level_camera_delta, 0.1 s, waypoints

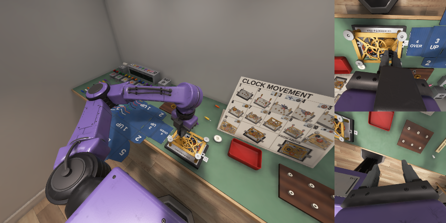R 379 226 60, 0 100 0, 100 0 -8, 62. L 66 434 282, 0 100 0, -72 0 70, 12. Base. Head 32 46. Camera 541, 0 72 69, 100 0 0

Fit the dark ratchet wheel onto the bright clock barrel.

R500500501 L500501495500501500488 B500500500 E499500
